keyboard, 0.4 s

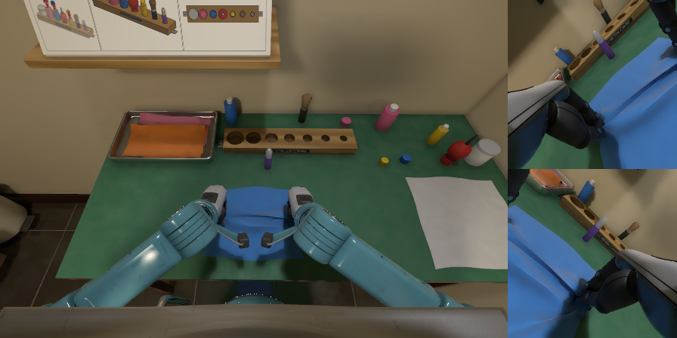R 98 566 226, 0 100 2, 5 -2 100, 0, tips 15 42 123, 22 47 125, 8 51 125. L -84 565 228, 0 100 0, -3 0 -100, 0, tips 15 -35 124, 21 -48 125, 8 -48 124. Base. Head 0 57. Camera 1361, 0 84 54, 100 0 0

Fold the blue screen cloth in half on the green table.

R> r25 w4 i2 q1 L> a1 r24 w5 i3 q1
